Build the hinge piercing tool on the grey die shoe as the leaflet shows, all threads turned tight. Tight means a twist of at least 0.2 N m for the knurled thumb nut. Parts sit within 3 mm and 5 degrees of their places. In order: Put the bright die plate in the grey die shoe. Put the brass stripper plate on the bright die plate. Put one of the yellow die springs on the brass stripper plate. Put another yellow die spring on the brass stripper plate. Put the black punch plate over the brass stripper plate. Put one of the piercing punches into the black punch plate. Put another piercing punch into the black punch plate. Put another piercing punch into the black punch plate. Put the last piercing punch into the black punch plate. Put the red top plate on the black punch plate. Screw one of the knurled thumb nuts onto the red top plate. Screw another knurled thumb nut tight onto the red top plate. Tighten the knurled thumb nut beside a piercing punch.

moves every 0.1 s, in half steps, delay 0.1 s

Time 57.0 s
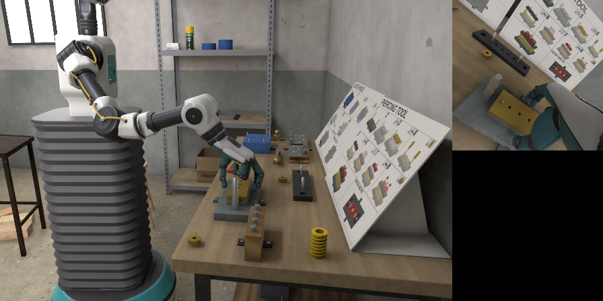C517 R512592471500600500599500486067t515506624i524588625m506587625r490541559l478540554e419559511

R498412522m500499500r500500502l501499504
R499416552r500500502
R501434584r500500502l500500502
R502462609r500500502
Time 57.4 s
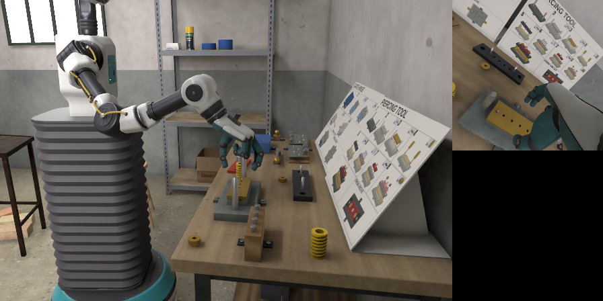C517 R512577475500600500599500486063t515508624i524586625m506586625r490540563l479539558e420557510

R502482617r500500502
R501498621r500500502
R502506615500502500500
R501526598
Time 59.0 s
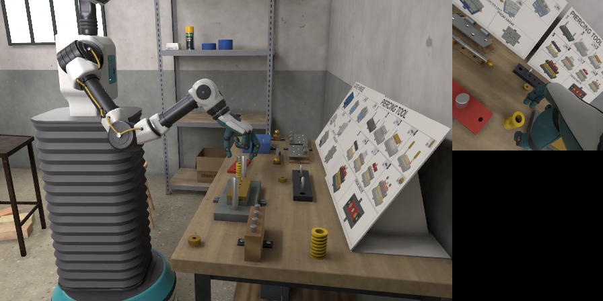C517 R513585514500600501599500485053t515513624i524581625m506581625r490540566l478539560e421574532

R500508502498500500500t500503500i500497500m500497500r500500501l501500500
R500508502t500510499i500494499m500494499r500500499l501500499
R500508504t500498501i501500500m500500501r500500501l500500501
R500508504i500501500m500501500
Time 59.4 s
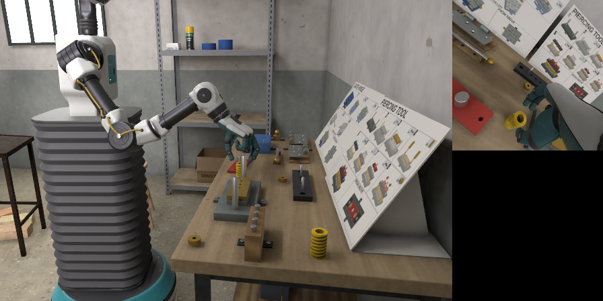C517 R514587514500600500599500485043t515519624i524577625m506577625r490540566l479539559e420575532

R498508502
R498506502t500498500
R498506502
R500508502
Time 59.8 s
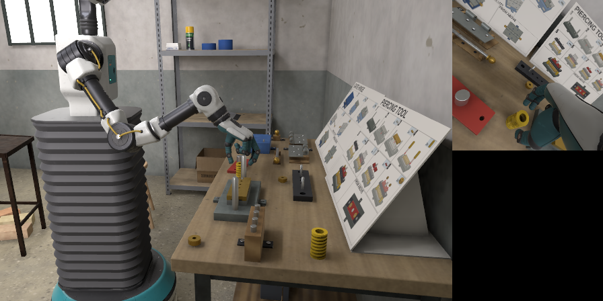C517 R514589514500600500599500485046t515516625i524578625m506578625r490540567l478539560e420575533

R498508502
R498508502
R498506502
R498504502
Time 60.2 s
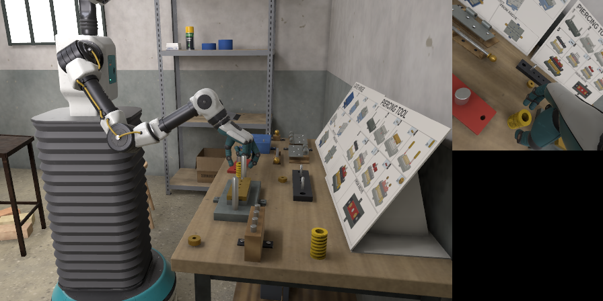C517 R514592514500600500599500485047t515516625i524578625m506578625r490540567l478539560e419576533

R498500502
hold
hold
Rt500505500i500495500m500495500
hold
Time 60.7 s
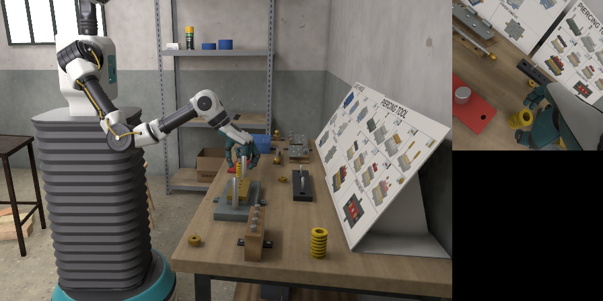C517 R514593514500600500599500485047t515516625i524578625m506578625r490540567l478539560e419576533

Rt500505500i500495500
Rt500505500i500495500m500495500
Rt500504500i500496500
Rt500504500i500496500m500495500
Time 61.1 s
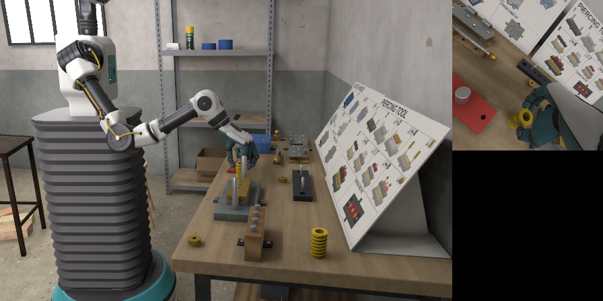C517 R514593514500600500599500485035t515522625i524571625m506572625r490540567l478539560e419576533

Rt500505500i500496500m500495500
Rt500505500i500496500
Rt500500499i500495500m501495500
Rt500504499i500499500m500499500
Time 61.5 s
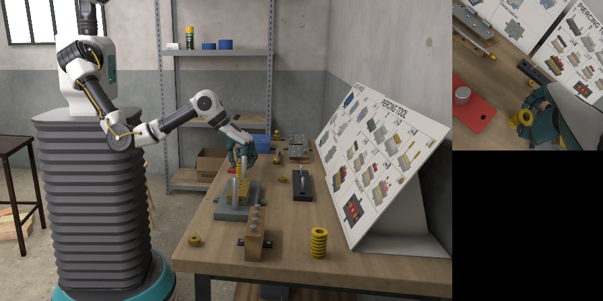C517 R514593514500600500599500485026t515526625i524567626m506566625r490540567l478539560e419576533

Rt501511498i499496499m500497499r500500498l501500498
Rt501519495i499495498m500495497r500500497
R498494502t502519495i499492498m500493497l501500497
R498482502t501518495i499490497m500491497r500500497l501500497
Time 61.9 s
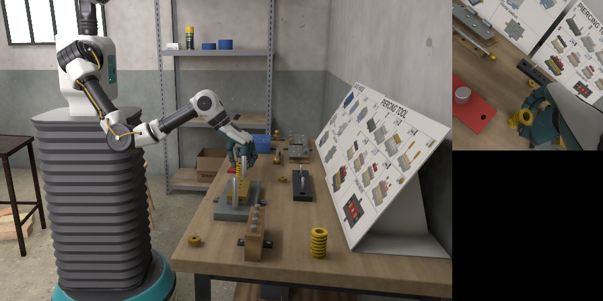C517 R514593514500600500599500485024t515528624i524567625m506566625r490540564l479539558e419576533

R498464502r500500497
R500440502r500500497l501500498
R498418502r500500497l500500498
R498400498
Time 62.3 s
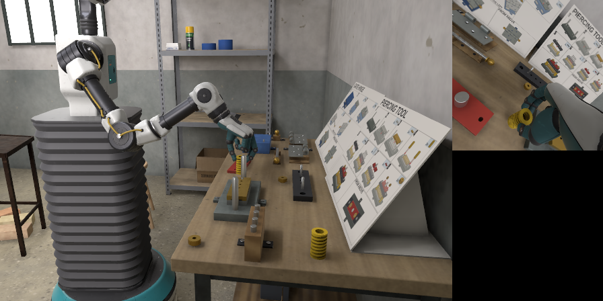C517 R514585514500600500599500485024t515528624i524566625m507565625r490540561l479539555e420575533

R499396488r500501497l500500498
R501404462
R503426438
R503458422t502518495r500501498l500501499
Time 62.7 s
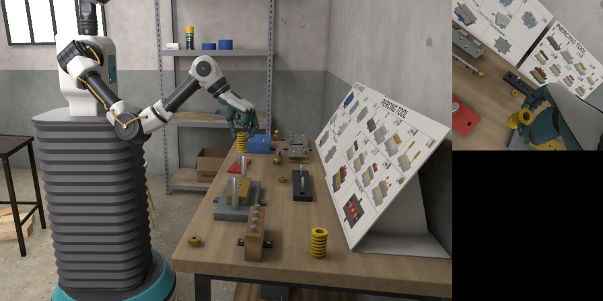C517 R514566509500600500599500485024t515528624i524566625m507565625r490541558l479539553e427566528

R503484422
R501498440
R501500464r499501499l500501499
R499498484
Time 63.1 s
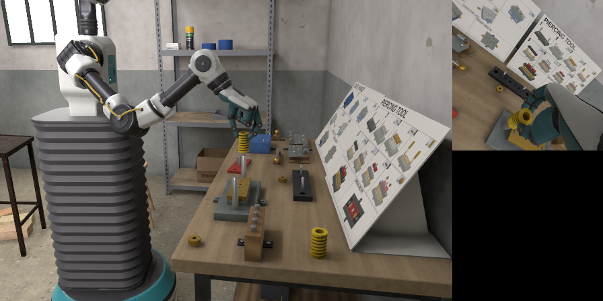C517 R515564494500600500599500485024t516528624i524566625m507565625r490541557l479540552e428558519

hold
hold
hold
hold
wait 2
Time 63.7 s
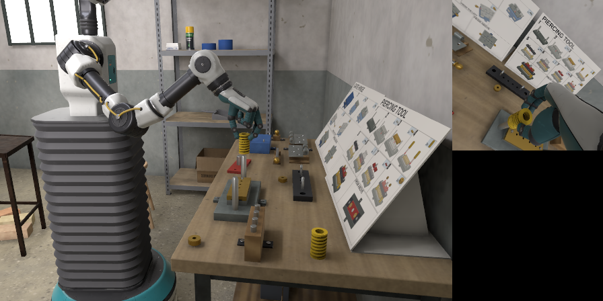C517 R516564493500600500599500485024t516528624i524566625m507565625r490542556l478541551e428558518

R498498504
hold
hold
R498494502
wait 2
R498502500
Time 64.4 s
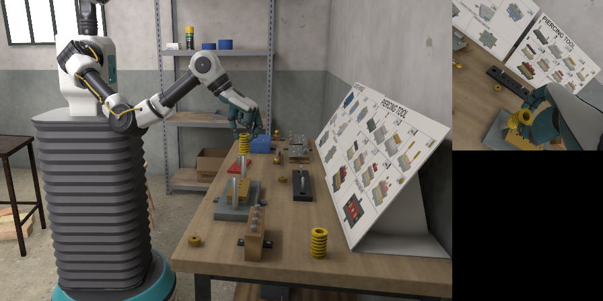C517 R516564493500600500599500485024t516528624i524566625m507565625r490542556l478541551e428558518

R496508500
R496514500
R496512500
R498512502
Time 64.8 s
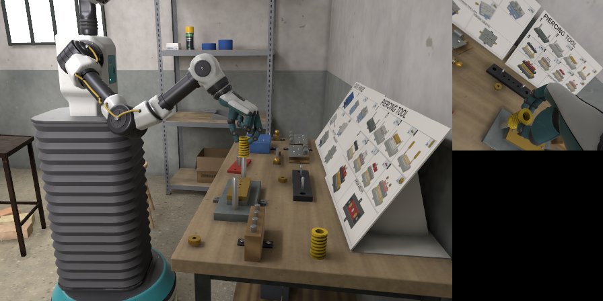C517 R515567492500600500599500485024t516528624i524566625m507565625r490542556l478541551e427559518

R498516502
R498528504
R498542502
R498556502
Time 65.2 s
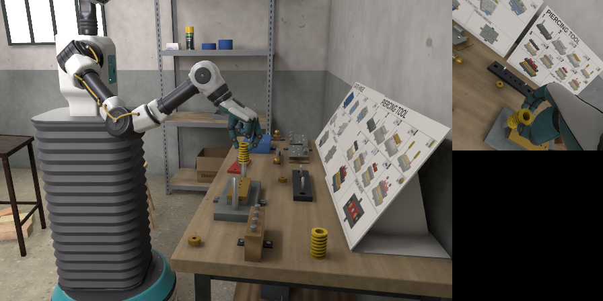C517 R515572492500600500599500485024t516528624i524566625m507565625r490542556l478541551e425561518

R498560502
R498552502
R500540502
R500524502
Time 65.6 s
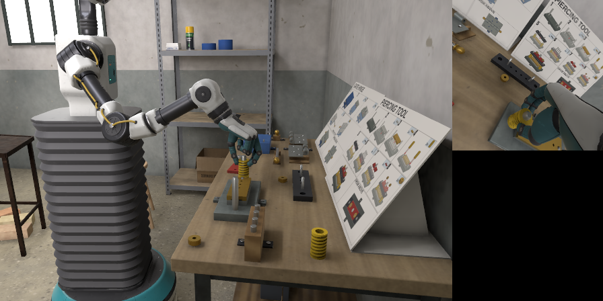C517 R515584492500600500599500485023t516527624i524566625m507565625r490542556l478541551e421565519

R498514502
hold
R498500502
hold
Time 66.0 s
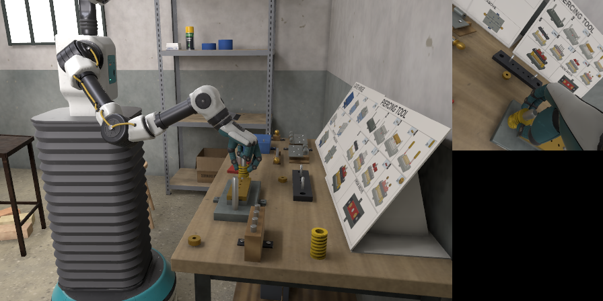C517 R515587492500600500599500485023t516527625i524566625m507565625r490542556l478541551e420567520

hold
Rt500509498i499496499m500496498
Rt500499500i500499500m500499500
Rt500498500i500502500m500502500
Rt500496500i500504500m500504500
R498496502t500491500i500511500m500512500r500499502l500500502
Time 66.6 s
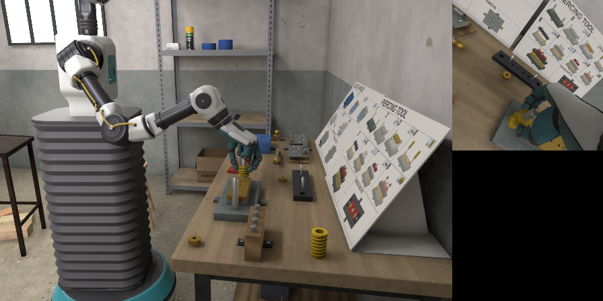C517 R515587492500600500599500485027t516525625i524567625m507565625r490542556l478541551e420567520

Rt499490500i500510500m500512500r501497503l501498503
Rt499493500m500508500r500499506l501498505
Rt499498500i500502500l500499503
Rr500499503l500500502
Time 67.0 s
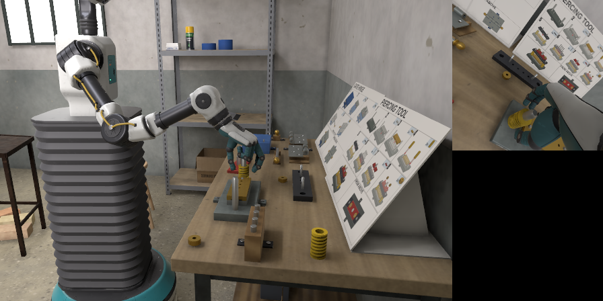C517 R515587492500600500599500485048t515515625i524578625m507578625r490540561l479539555e420567520

Rr500500502l500500502
Rr500500502
R498494502r500501503
Rr500500502l501500502
R498492502r500500502
R498486502
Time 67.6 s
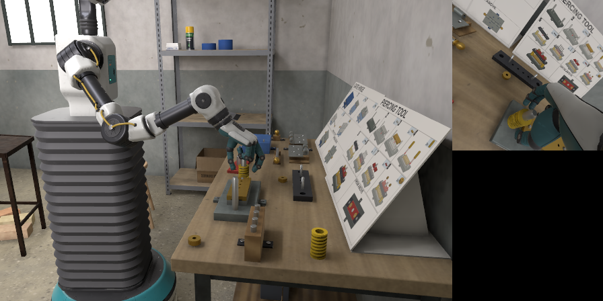C517 R515587492500600500599500485048t515516625i524578625m507578625r490540565l478539558e420567520

R498470502
R498452502
R498434502
R498432504
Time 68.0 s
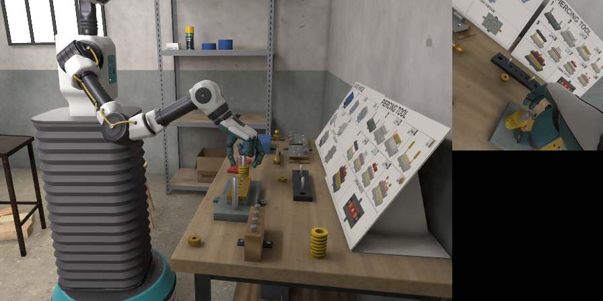C517 R515583492500600500599500485048t515516625i524578625m507578625r490540566l479539559e421565519

R498446504
R498464504
hold
R498492502
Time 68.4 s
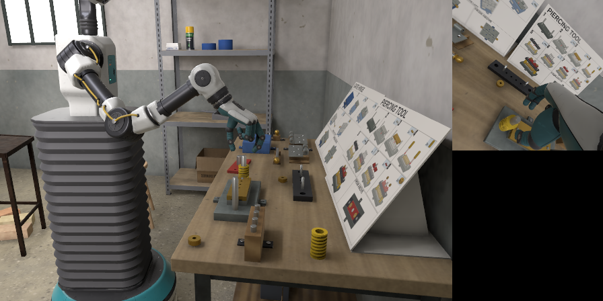C517 R515572492500600500599500485048t515516625i524578625m507578625r490540566l479539559e424561518

hold
hold
hold
B502495500
B505486500
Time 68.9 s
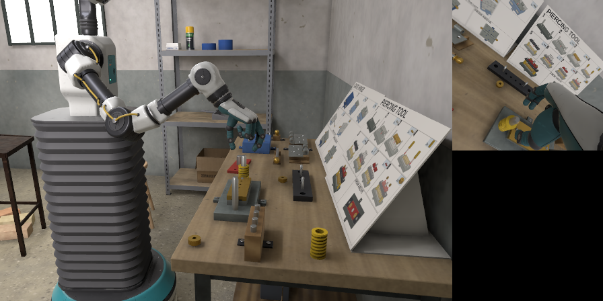C517 R515572492500600500599500485048t515516625i524578625m507578625r490540566l479539559e425561518

B508475500
B511465499
B514455499
B517447499
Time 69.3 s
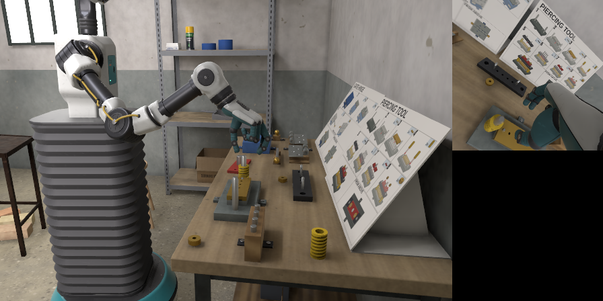C517 R519571481500600500599500485048t515516625i524578625m507578625r490540566l479539559e428561509

B519442500
B520438500
B521436499
B521434499
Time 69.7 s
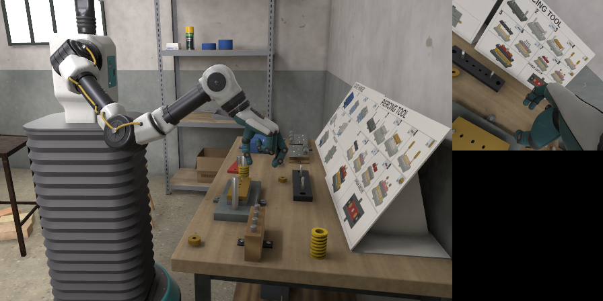C517 R527572456500600500599500485048t515516625i524578625m507578625r490540566l479539559e435561485

B521435499
B520439500
B519443500
B516450499
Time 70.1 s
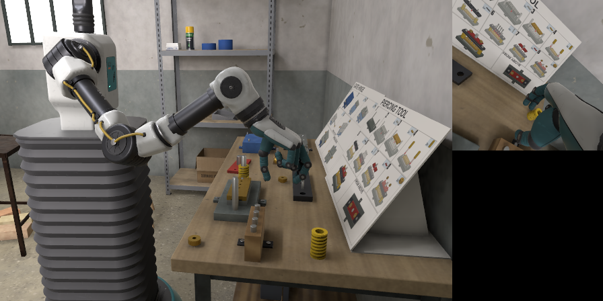C517 R535572429500600500599500484048t515516625i524578625m507578625r490540566l479539559e443561458

B514457499
B510467500
B507476500
B504488500
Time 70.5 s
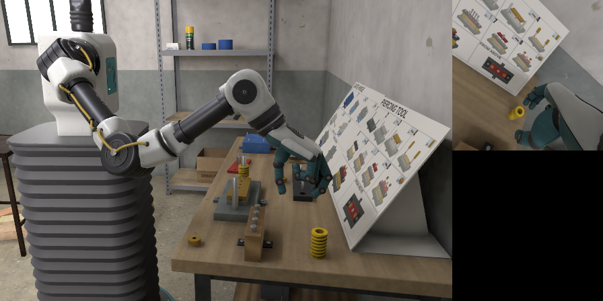C517 R540572413500600500599500484048t515516625i524578625m507578625r490540566l479539559e449561440

hold
hold
hold
hold
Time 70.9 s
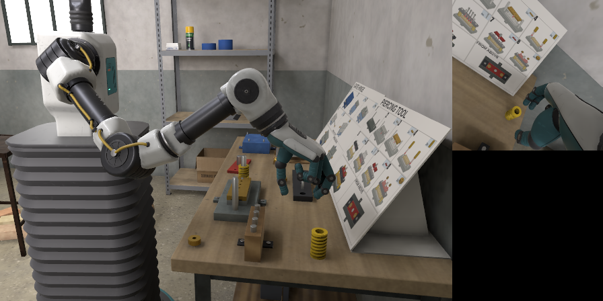C517 R540571411500600499599500484048t515516625i524578625m507578625r490540566l479539559e450561437

hold
hold
hold
hold
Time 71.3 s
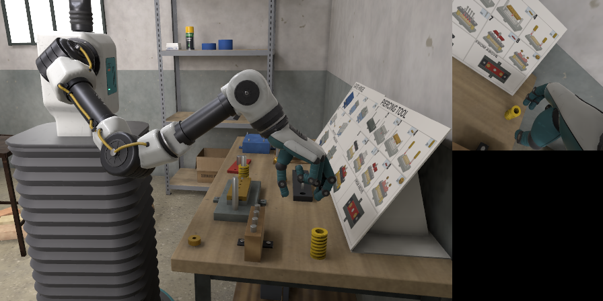C517 R540572410500600500599500484048t515516625i524578625m507578625r490540566l479539559e450561437

hold
hold
R508508499
R519520494
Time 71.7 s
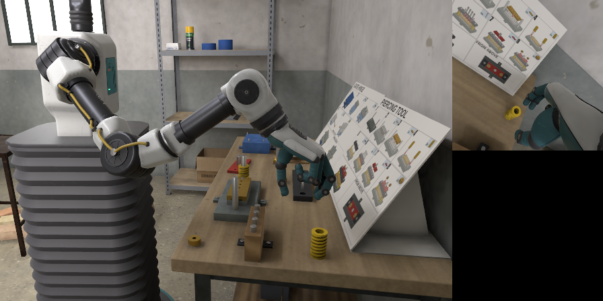C517 R540572410500600500599500484048t515516625i524578625m507578625r490540566l479539559e450561437

R533538491
R539548489
R533544491
R521532494
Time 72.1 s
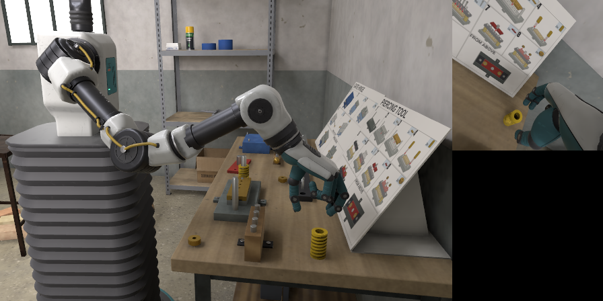C517 R547581408500600500599500484048t515516625i524578625m507578625r490540566l479539559e454560440

R508514497
hold
hold
R498496502
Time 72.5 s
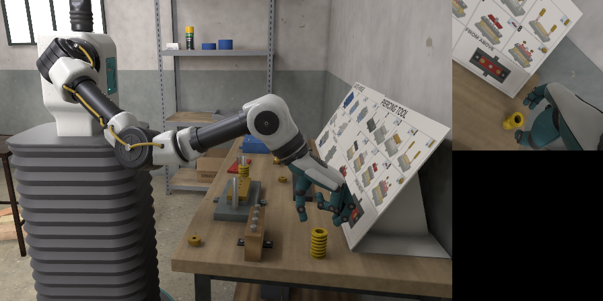C517 R550584407500600500599500484048t515516625i524578625m507578625r490540566l479539559e456559442

hold
R498498502
R498502502
R498506502500498500500
R500508504
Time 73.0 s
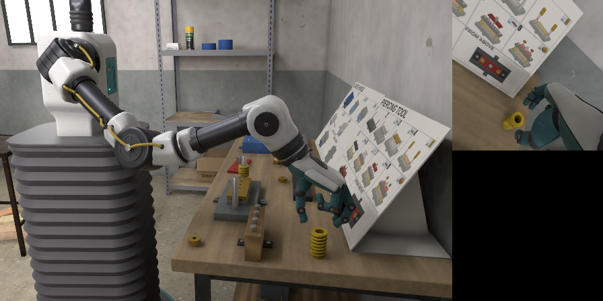C517 R550584407500600500599500484048t515516625i524578625m507578625r490540566l479539559e456559442

R500508502
R498508502
R498506502
R498506502
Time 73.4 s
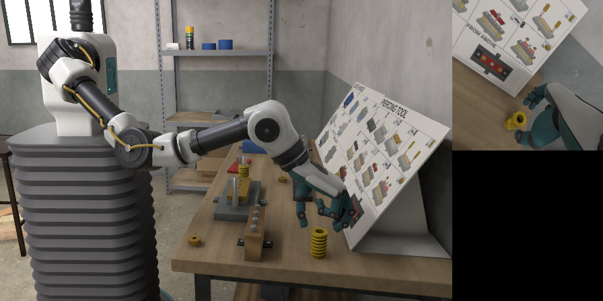C517 R550587407500600500599500485048t515516625i524578625m507578625r490540566l479539559e456559442

R498506502
R498508502
R498508504
R498508504
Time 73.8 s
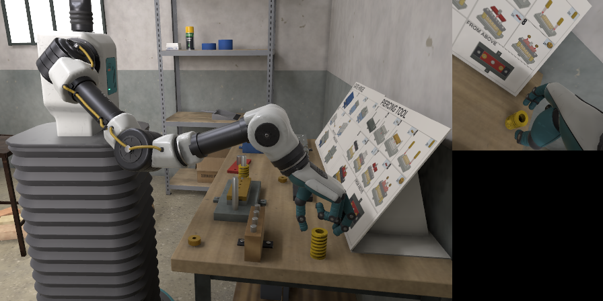C517 R550589407500600500599500485048t515516625i524578625m507578625r490540566l479539559e456560443

R498506502
R498506502
R498508502
R498508502
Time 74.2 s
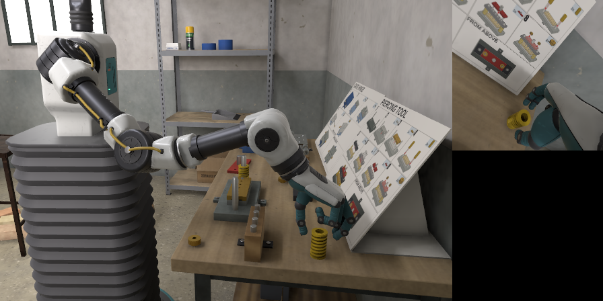C517 R550591407500600500599500485048t515516625i524578625m507578625r490540566l479539559e455560443

R498504502500500500500
hold
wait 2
Rt500506500i500495500m500495500
hold
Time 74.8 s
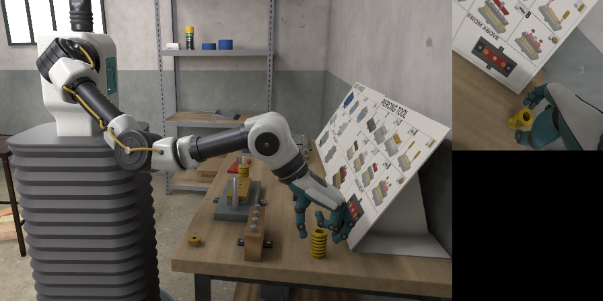C517 R550593407500600500599500485048t515516625i524578625m507578625r490540566l479539559e455561443

Rt500506500i500495500m500495500
Rt500505500i500495500m500495500
Rt500505500i500495500m500495500
Rt500505500i500495500m500495500
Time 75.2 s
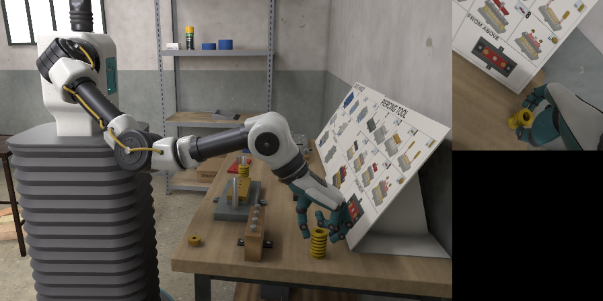C517 R550593407500600500599500485035t515522625i524572625m507572625r490540566l479539559e455561443

Rt500506500i500495500m500495500
Rt500500499i500495500m500495500
Rt500503499i500499500m500499500
Rt501510498i499497499m500497499r500500499l500500499
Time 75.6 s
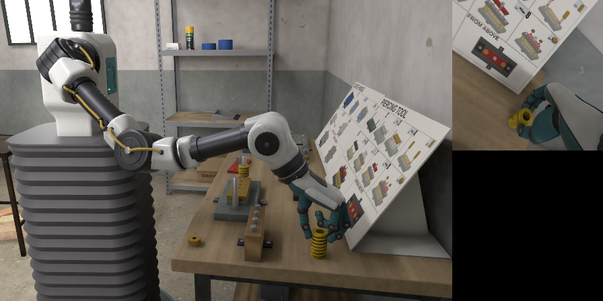C517 R550593407500600500599500485027t515525625i524567626m507567626r490540566l479539559e455561443

Rt501518496i499495498m499495498r500500497l500500498
Rt502520495i498492498m499492497l501500497
R498490502r500500497
R498478502i498490497m500491496r500500497l501501497
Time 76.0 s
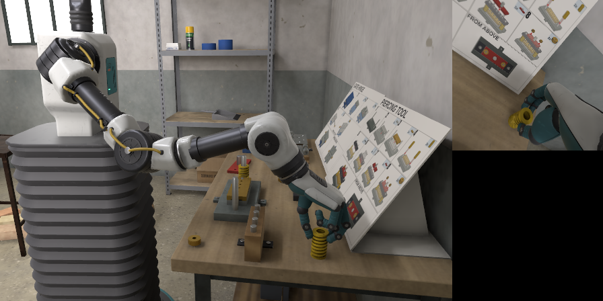C517 R550593407500600500599500485024t515528625i524567625m506566626r490540564l479539558e455561443

R498456502i499489497r500500497
R498436502r500500497l500500498
R498424502m500492497r500500497l500500498
R498420502
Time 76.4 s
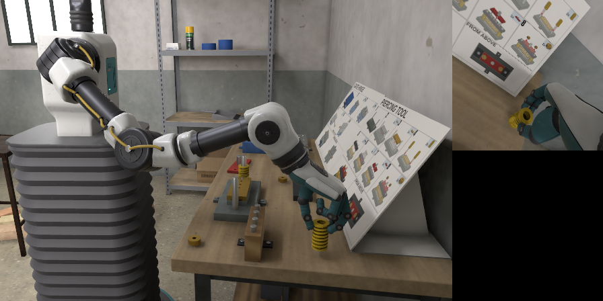C517 R550586407500600500599500485023t515528625i524567625m506566625r490540561l479540554e456559442

R498430504
R498446504r500501498l500501498
R498468504
R498484502
